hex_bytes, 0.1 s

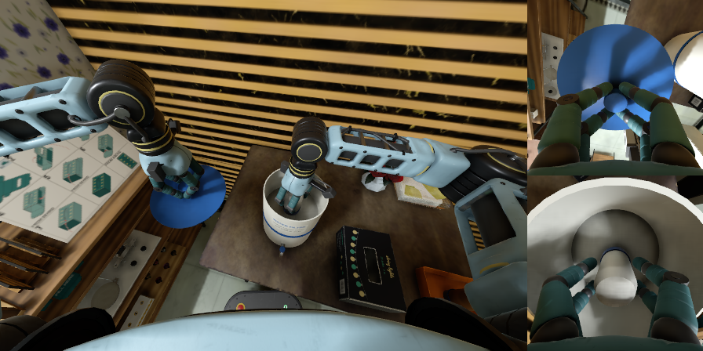R 87 447 258, 0 100 0, -65 0 -76, 46, tips 19 -31 131, 19 31 132, -19 32 131, -19 -31 131. L -182 341 226, 0 100 0, 100 0 3, 7, tips 19 13 130, 19 -11 130, -19 -7 130, -19 7 130. Base. Camera 642, 0 79 61, 100 0 0

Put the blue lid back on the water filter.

8037FD8047ED7F0669AE2800800800800800800800800800800800800800800800800800800FFF800800800800800800800800800800800800800800800
